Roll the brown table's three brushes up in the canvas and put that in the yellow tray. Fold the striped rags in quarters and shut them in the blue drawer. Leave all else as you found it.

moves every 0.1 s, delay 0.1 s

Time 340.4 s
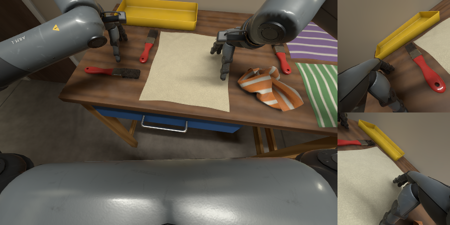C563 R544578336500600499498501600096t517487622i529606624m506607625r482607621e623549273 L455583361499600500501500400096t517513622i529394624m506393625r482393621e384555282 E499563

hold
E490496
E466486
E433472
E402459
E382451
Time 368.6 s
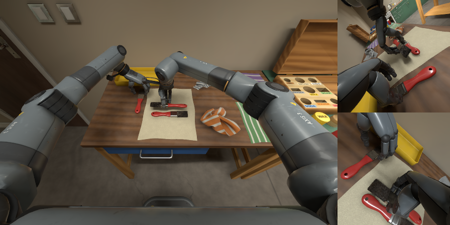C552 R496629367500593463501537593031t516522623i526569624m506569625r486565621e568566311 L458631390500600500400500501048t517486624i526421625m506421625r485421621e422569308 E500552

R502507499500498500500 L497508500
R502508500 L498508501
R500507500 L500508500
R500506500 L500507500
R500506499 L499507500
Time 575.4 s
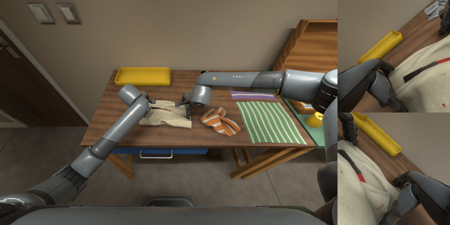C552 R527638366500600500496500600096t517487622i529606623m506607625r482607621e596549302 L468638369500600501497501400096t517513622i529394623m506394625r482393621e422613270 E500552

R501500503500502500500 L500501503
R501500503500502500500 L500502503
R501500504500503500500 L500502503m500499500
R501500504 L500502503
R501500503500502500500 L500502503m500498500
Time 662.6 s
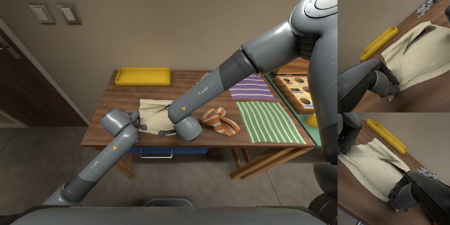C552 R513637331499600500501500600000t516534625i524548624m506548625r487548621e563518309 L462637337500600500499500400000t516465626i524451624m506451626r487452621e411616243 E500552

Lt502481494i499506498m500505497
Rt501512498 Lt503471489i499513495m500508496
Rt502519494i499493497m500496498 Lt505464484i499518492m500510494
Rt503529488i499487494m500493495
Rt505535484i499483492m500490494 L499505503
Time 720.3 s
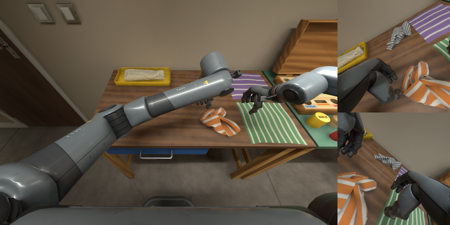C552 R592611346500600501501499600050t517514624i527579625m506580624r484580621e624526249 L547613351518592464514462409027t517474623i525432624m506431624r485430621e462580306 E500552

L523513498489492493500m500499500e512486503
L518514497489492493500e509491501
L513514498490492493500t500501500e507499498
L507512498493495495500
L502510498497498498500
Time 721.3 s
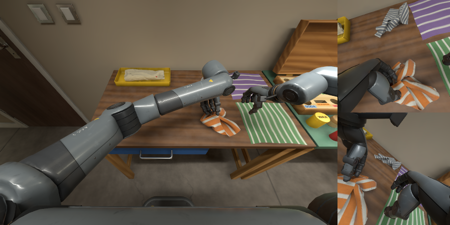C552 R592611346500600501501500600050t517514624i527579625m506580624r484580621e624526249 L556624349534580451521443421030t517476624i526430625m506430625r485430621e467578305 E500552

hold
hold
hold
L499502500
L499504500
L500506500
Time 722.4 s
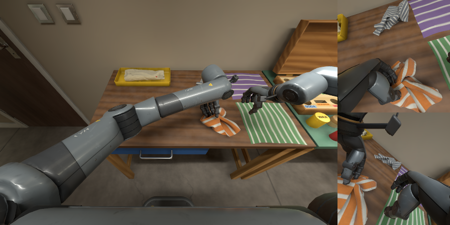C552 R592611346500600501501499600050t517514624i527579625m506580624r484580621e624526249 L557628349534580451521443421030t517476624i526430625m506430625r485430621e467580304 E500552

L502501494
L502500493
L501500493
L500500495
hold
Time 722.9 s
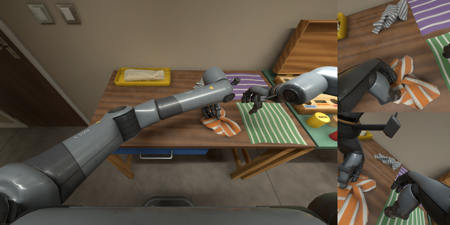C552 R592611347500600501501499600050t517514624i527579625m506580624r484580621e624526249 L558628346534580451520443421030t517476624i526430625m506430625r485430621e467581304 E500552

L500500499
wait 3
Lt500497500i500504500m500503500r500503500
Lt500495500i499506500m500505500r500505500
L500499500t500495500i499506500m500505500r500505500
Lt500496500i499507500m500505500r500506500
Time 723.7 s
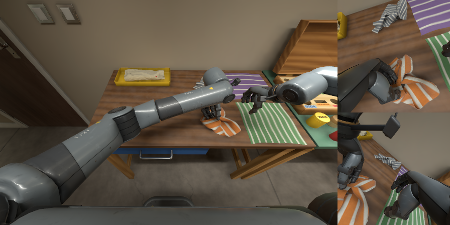C552 R592611346500600501501499600050t517514624i527579625m506580624r484580621e624526249 L558628345534580451520443421023t517473624i525434625m506433625r486434621e467581304 E500552

Lt500496500i499507500m500505500r500506500
Lt500496500i499507499m500505500r501506500
Lt500496500i499507499m500505500r501506500
Lt500496500i499506500m500505500r501506500
Lt500496500i500505500m500505500r501506500
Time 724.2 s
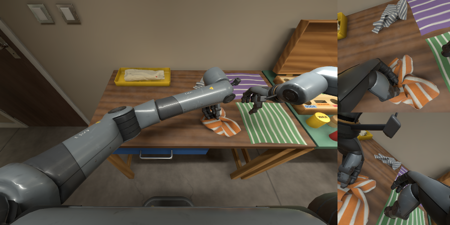C552 R592611346500600501501499600050t517514624i527579625m506580624r484580621e624526249 L558628345534580451520443421008t517467624i524445625m506441625r487443621e467581304 E500552

Lt500495500i499505500m500505500r501506500
Lt500495500i499506499m500505500r501506500
Lt500495500m500505500r500505499
Lt500495500m500506500
Lt500494500m500505500
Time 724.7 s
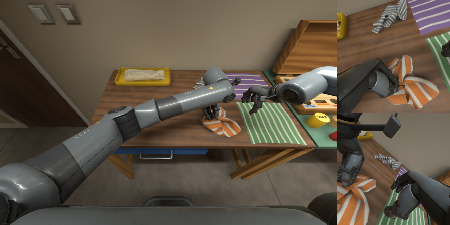C552 R592611346500600501501499600050t517514624i527579625m506580624r484580621e624526249 L558628345534580451520443421000t516462624i524450625m506449625r487451621e467581304 E500552

L500500501t501493499r500501500
L499500502i500503499m500502499
L499500502t502485494i499509496m500505497
L499500502t503475490i499515494m500508496
Lt505469485i498519491m500510494
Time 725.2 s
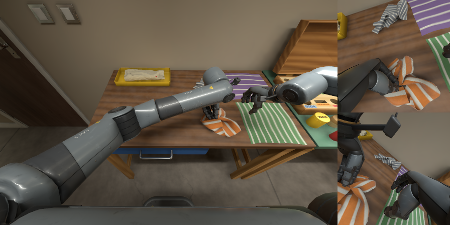C552 R592611346500600501501499600050t517514624i527579625m506580624r484580621e624526249 L557628346534580451521443421000t516459624i524450625m506451625r487453621e467581304 E500552

L500500501t505470486
L500500502
hold
L499499500
hold
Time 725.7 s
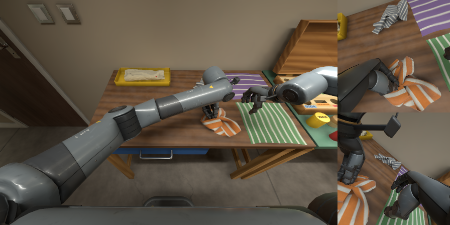C552 R592611346500600501501499600050t517514624i527579625m506580624r484580621e624526249 L557628347534580451520443421000t515457624i524450625m506452625r487453621e467581304 E500552

hold
L500500500
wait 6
L499498499501501500500
L497495498502501501500
L496492497503502502500
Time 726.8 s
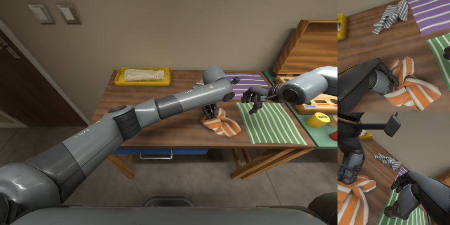C552 R592611346500600500501500600050t517514624i527579625m506580624r484580621e624526249 L557627346533581452520444420000t515457624i524450625m506452625r487453621e466581304 E500552

L495490497503503503500
L494489496503503503500
L494490496503503503500
L495490496503503503500
L495490497503503503500e495493505
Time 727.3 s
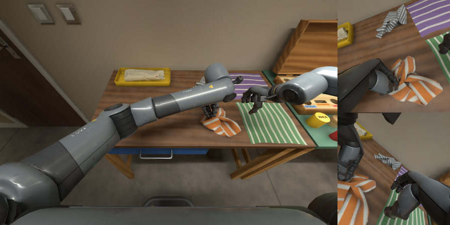C552 R592611346500600501501500600050t517514624i527579625m506580624r484580621e624526249 L554622345526586455519450415000t515457624i524450625m506452625r487453621e464580306 E500552

L496491497503502502500t501501500i500500499m500497500r500496500e494492506
L498494498502501501500i500499500e496494504
L499497499e498496502
Lt502490497i500505498m500502498
Lt502491498
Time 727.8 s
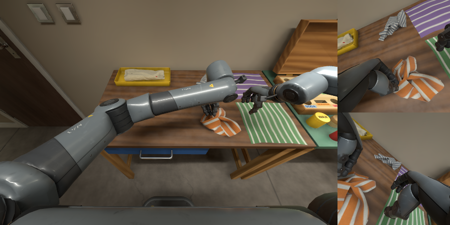C552 R592611347500600501501499600050t517514624i527579625m506580624r484580621e624526249 L552619344523587457518453414000t516459624i524448625m506449625r487449621e462577308 E500552

Lt501496499i500503499m500501500
Lt500499499i500501499
Lt500500499m500501500
Lt500499499
Lt501496499i500503499m500501499
L499500500501500501500r500499500
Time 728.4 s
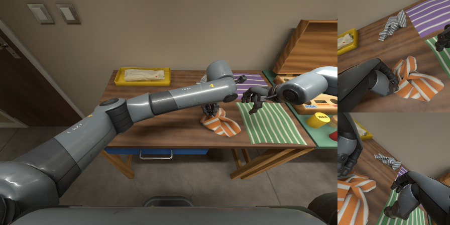C552 R592611346500600501501499600050t517514624i527579625m506580624r484580621e624526249 L552619344523587457518453414000t516458623i524447625m506449625r487449621e462577308 E500552

L499500498503500502500t500503500i500496501m500494500r499493501
L498500496505500503500t500517501i501486502m500482501r498483501
L497502495508499505500t501520501i502478501m500478502r498480500e497494503
L497504495510498506500t500522500i502484500m500480500e496489505
L497506495511498506500t500513499i501488498r499491499e499491504
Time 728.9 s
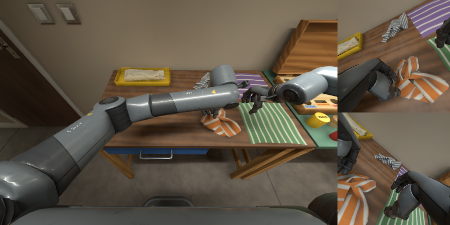C552 R592611347500600501501499600050t517514624i527579625m506580624r484580621e624526249 L551620342517593468522465409033t517477624i526429626m506427626r485429621e461574309 E500552

L498507495511498506500r499493500
L499508495511498507500
L500510496511498507500
L501513497512498506500
L501515498511498506500
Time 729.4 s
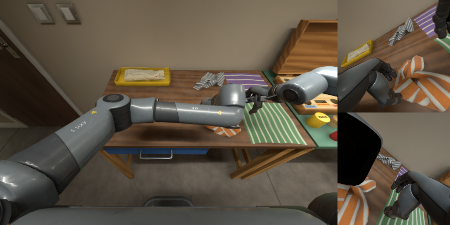C552 R592611347500600501501499600050t517514624i527579625m506580624r484580621e624526249 L550626341507599490528488405045t516484623i526423624m506422625r485422621e464574308 E500552

L500516499509499506500
L500515499507499504500
L500513499504499502500
L500511499501500501500
L500508500
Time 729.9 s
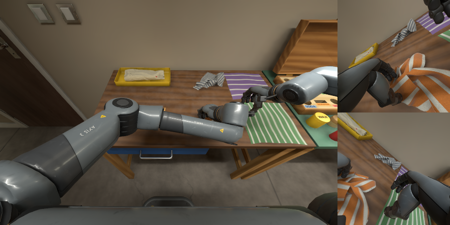C552 R592611347500600501501499600050t517514624i527579625m506580624r484580621e624526249 L550634341500600500530500405045t516484623i526423624m506422625r485422621e468576306 E500552

L500505500
hold
hold
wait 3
Lt500494500i500504500m500506499r500505500
hold
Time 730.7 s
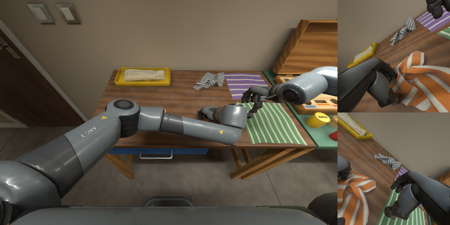C552 R592611346500600501501499600050t517514624i527579625m506580624r484580621e624526249 L550635341500600500530500405043t516483623i526424624m506424625r485423621e468576306 E500552

L500500499i500504500m500505500r500505500
Lt500496500i500504500m500504500r500505500
Lt500497500i500504500m500504500r500505500
Lt500497500i500504500m500505500r500505500
Lt500497500i500504500m500504500r500505500
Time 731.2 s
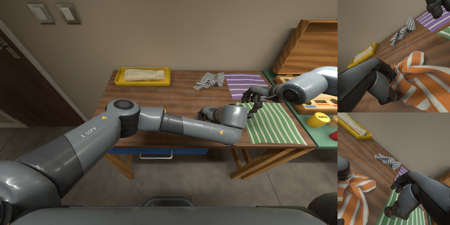C552 R592611346500600501501499600050t517514624i527579625m506580624r484580621e624526249 L550635340500600500530500405029t516476623i526430624m506432624r486432621e468577306 E500552

Lt500496500i500504500m500504500r500505500
Lt500496500i500504500m500505500r500505500
Lt500496500i500504500r500505500
Lt500496500i500504500m500505500r500506500
Lt500496500i500504500m500505500r500506500
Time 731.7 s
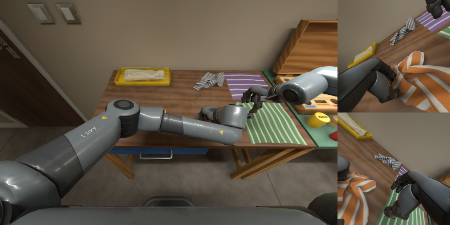C552 R592611346500600501501499600050t517514624i527579625m506580624r484580621e624526249 L550635340500600500530500405015t517470623i525437624m506439624r486441621e468577306 E500552

Lt500496500i500504500m500505500r501506500
Lt500496500i500504500m500505500r501506500
Lt500496500i500504500m500505500r501506500
Lt500495500i500504500m500505500r501506500
Lt500495500i500504500m500505500r500505499
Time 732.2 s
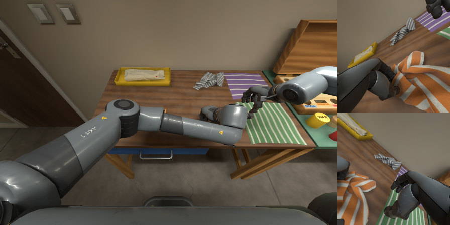C552 R592611346500600501501499600050t517514624i527579625m506580624r484580621e624526249 L550635340500600500530500405004t517465624i524443624m506447625r487449622e468577306 E500552

Lt500495500i500504500m500505500
Lt500495500i500505500m500505500
Lt500494500i500505500r500501500
Lt500493499i499506499
Lt501495499
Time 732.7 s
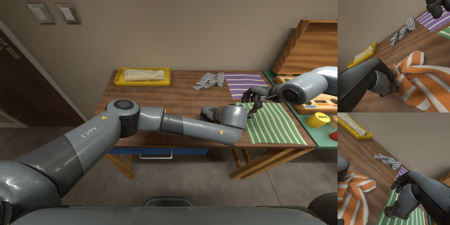C552 R592611346500600501501499600050t517514624i527579625m506580624r484580621e624526249 L550635340500600500530500405000t516462625i524447626m506450626r487452621e468577306 E500552

Lt502484495i499509497m500506497
Lt503474489i499514494m500509495
Lt505467484i499518491m500512493
hold
Lm500511494
hold
L500500499t504469486
hold
L500499499
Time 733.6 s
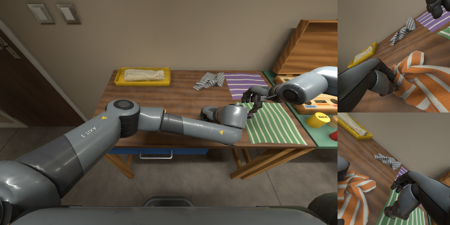C552 R592611346500600501501499600050t517514624i527579625m506580624r484580621e624526249 L550635340500600500530500405000t516459624i524446625m506450626r487452621e468577306 E500552

L500499499
L500500499
L501500499
hold
L500499499
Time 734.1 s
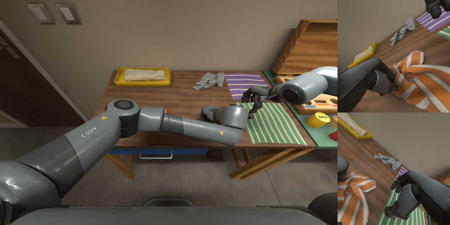C552 R592611346500600501501499600050t517514624i527579625m506580624r484580621e624526249 L551635340500600500530500405000t516459624i524446625m506450626r487452621e468577306 E500552

hold
L500500499
L500500498
hold
hold
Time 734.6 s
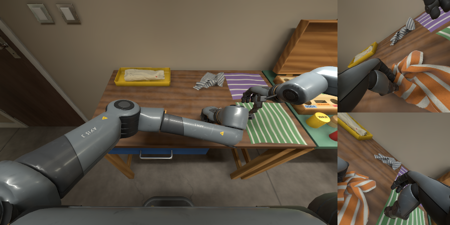C552 R592611346500600501501499600050t517514624i527579625m506580624r484580621e624526249 L551635339500600500530500405000t516459624i524446625m506450626r487452621e468577306 E500552

hold
L500500500
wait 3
L499496498500502500500
L498493497500505500500
L497490496500507500500e489494506
L496489495500509500500e487491508
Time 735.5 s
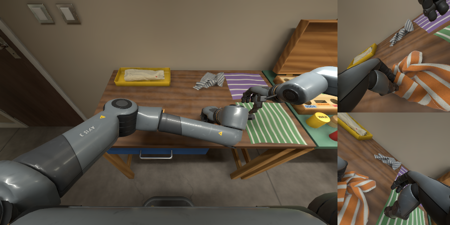C552 R592611346500600500501500600050t517514624i527579625m506580624r484580621e624526249 L550632338500600500524500403000t516459624i524447625m506450626r487452621e465575307 E500552

L495490495500511500500
L495491495500512500500
L495492495500513500500
L495493496500513500500
L495493496500514500500
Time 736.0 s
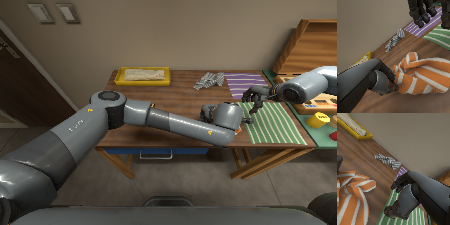C552 R592611347500600501501499600050t517514624i527579625m506580624r484580621e624526249 L547627335500600501501501400000t515459624i524447625m506450626r487452621e457572311 E500552

L494494495500514500500
L494495495499514500500
L494496496499513500500
L495497497500510500500
L496499498500507500500i499518492e491493502
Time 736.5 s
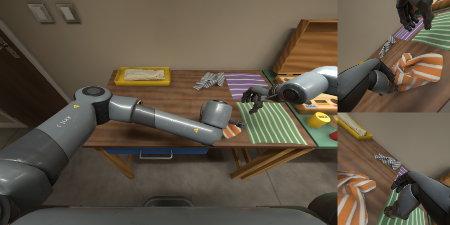C552 R592611346500600501501499600050t517514624i527579625m506580624r484580621e624526249 L544624333500600500477500403000t515459624i524448625m506450626r487452621e448569312 E500552

L498500499500504500500e496495501
hold
hold
hold
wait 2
R499500504500503500500t500505500i500495500m500495500r500495500 L498499499500504500500
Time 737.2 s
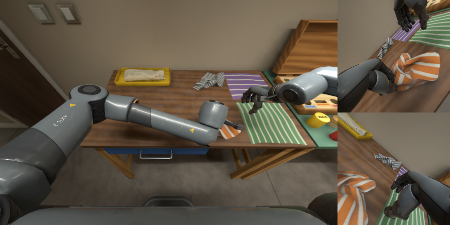C552 R592611346500600500501500600050t517514624i527579625m506580624r484580621e624526249 L544625333500600500473500404000t515459624i524448625m506450626r487452621e446569312 E500552

R498500510500505500500 L496499499500508500500
R496500514500508500500t500503500i500498500m500499500 L494499499500512500500
R495501517500510500500t500510499i500495499m500498500r500499500 L493498499500515500500
R494502517500511500500t500501500i500498500m500499500 L492498499500515500500
R494502517500511500500t500505499i500496499m500497499 L493498498500516500500
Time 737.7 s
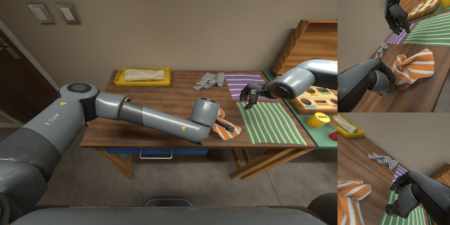C552 R590612354499600500516500599036t517522623i526573625m506575624r485575621e622524259 L541624332500600500452500412000t514459624i524449625m506450626r487452621e438566313 E500552

R493502515500511499500t500496500i500502500m500499500 L493498498500516500500
R493502514501511499500 L493498499500516500500e484489500
R492503513501510500500m500501501 L493499499500516500500
R492503512500510500500 L493499499500516500500
R490504510500510500500 L494498499500516500500
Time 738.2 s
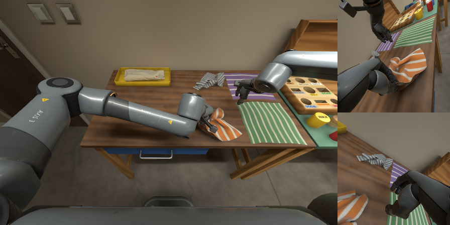C552 R586614362500600500536500593040t517519623i526575624m506575625r485575621e616522271 L537623331500600500428500431000t514459624i524449625m506450626r487452621e429562312 E500552

R490504510500510500500 L494498499500516500500
R489505510500510500500e486497522 L493499499500516500500
R488506509500510500500 L494499499499516500500
R486506509500510500500 L494499500499516500500
R486507508500509500500 L494499500500516500500
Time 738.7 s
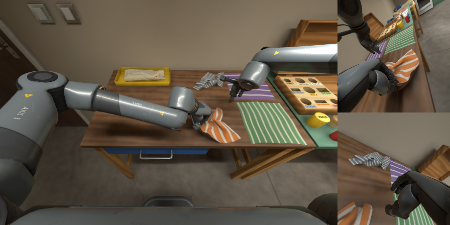C552 R579617367499600500555501584040t517518623i526575624m506575625r485575621e609522283 L534623331500600500409500459000t514458624i524450624m506450626r487452621e424556312 E500552

R485507507501509500500 L494500499500516500500e498483501
R484507507501510499500 L494500500500515500500
R483508506500510500500 L495499499500516500500
R483508505500509500500 L494499499500516500500
R487507503500507500500 L496499500500512500500
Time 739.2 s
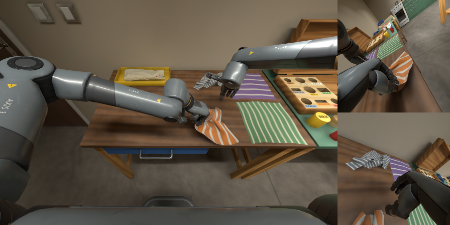C552 R572621370500600500568500573040t517518623i526575624m506575625r485575621e601524294 L531622330500600500401500485000t514458624i524450624m506450626r487452621e423547312 E500552

R491504502500505500500 L498499500500508500500
R496502501
hold
L500500499500501500500
hold
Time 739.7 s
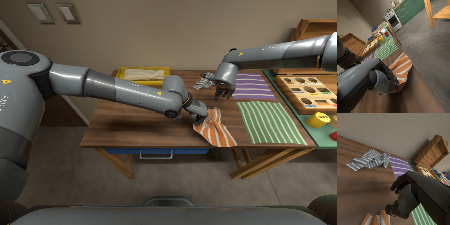C552 R569622371500600500571500570040t517518623i526575624m506575625r485575621e598525296 L530622330501600500400501492000t514457624i524450624m506450626r487452621e423545312 E500552

hold
hold
R495502498t500502500i500498500m500498499r500498500 L500500500502499499500
R489504495t500504500 L499500500504499497500
R483506493t500502500m500498500 L498500499505499495500
R481507493t500503500i500499500m500499500 L498501499507499494500
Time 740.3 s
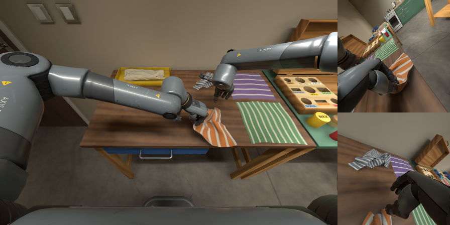C552 R566623370500600500571500570036t517521623i526573624m506574624r485574621e596525298 L530622330504600504400504491000t514457624i524450624m506450626r487452621e420547311 E500552

R482508493t500499500e489499508 L498501499508499494500
R483508493 L499500499507499494500
R486508494 L499500499507499493500
R489509495i500501500 L499502499508498493500
R493509497 L499502500508498493500
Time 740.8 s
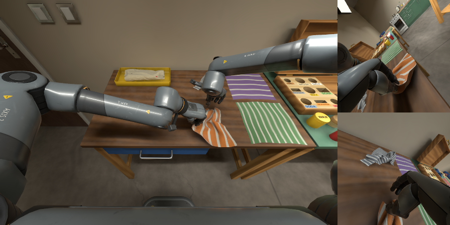C552 R557628366500600500571500570036t517520623i526572624m506573624r485573621e591527302 L530622330515597518402517491000t514457624i524450624m506450626r487452621e413560306 E500552

R496509499 L499501500508499494500
R497509499 L499502500508499494500
R498509499 L499503500508499493500
R499509499 L499502500508499493500
R499510499 L499502501507498494500
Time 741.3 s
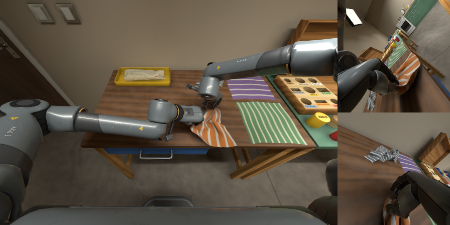C552 R555633366500600500571500570037t517520623i526573624m506573624r485573621e589530304 L530623331526591533405530492000t514457624i524450624m506450626r487452621e407575298 E500552

R499510499 L500504501507498493500
R499510500 L501504502507498493500
R500508500 L501504502506498495500
R500505500 L501503502504499497500
R500503499 L501502501502500498500
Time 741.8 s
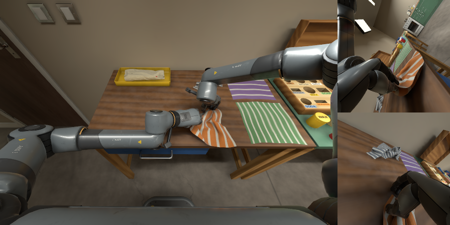C552 R555638366500600500571500570037t517520623i526573624m506573624r485573621e588532305 L531624332534583544409541493000t514457624i524450624m506450626r487452621e406588290 E500552

Rt500502500i500499500r500495500 L501501501501500499500
R500503500500500500500t500506500i500497500m500499500
hold
Rm500498500r500498500
Rt501503500i500499500r500497500
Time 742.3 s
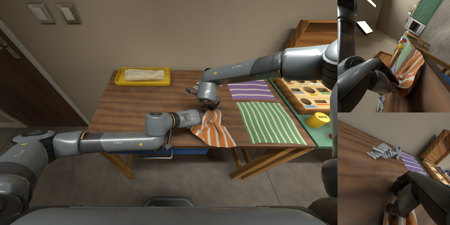C552 R555638366500600500571500570031t516524623i526570624m506571624r486568621e589532305 L531625333535582545410542493000t514457624i524450624m506450626r487452621e407589289 E500552

Ri500499500m500498500
Rt501501500 L501501501
Rr500498500
hold
Rt501500500 L500500501
hold
Rt501506499i500497500m500498500
Rt502516496i499492498m500495499
Rt503526492i499487496m500493498
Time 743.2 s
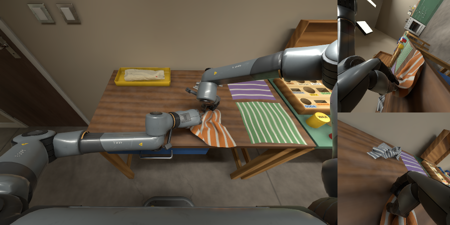C552 R555638366500600500571500570022t517529622i525566624m506568624r486565621e589533305 L531625333535582545410542493000t514457624i524450624m506450626r487452621e407589289 E500552

Rt502524492i499487496m500492498r500498500
R501501500i499491498r500497500
Rt501508498i499494499m500495499r500496500
Rt501507498i499493498m500496499r500496500
Rt501508497i499492497m500496499r500496500
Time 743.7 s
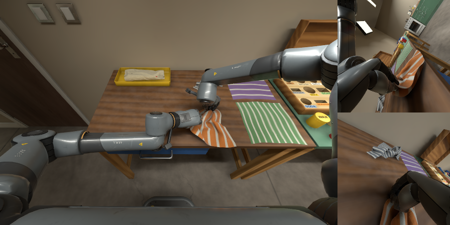C552 R555638366500600500571500570000t518548617i524557622m506558621r486561621e588533305 L531625333535582545410542493000t514457624i524450624m506450626r487452621e407589289 E500552

Rt501509496i499490497m500496500r500496500
Rt499489506i500503502m500502503r500496500
Rt499490506i500502502m500501503r500495500
Rt500493505i500501502m500499502r500495500
Rt500499502i500499501m500497501r500494500
Rt500501501i500497500m500496500r501494500
